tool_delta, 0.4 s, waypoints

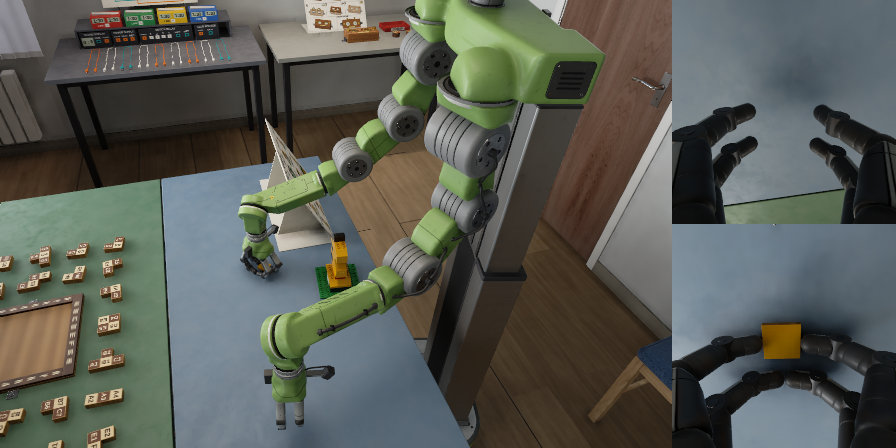R -211 1077 1028, 0 100 0, 84 0 -54, 31, tips 19 -25 130, 18 22 130, -18 8 130, -18 -8 130. L -74 957 516, 0 100 1, 6 1 -100, 54, tips 19 35 146, 18 -35 146, -18 -35 147, -18 35 146. Base. Camera 1074, 2 65 76, 100 -2 0

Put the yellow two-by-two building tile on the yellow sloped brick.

R500500500500500500480t500509498i500492498m500494497r500506497 L500500500500500500501t500500500i500500500m500500500r500500500 B500500500
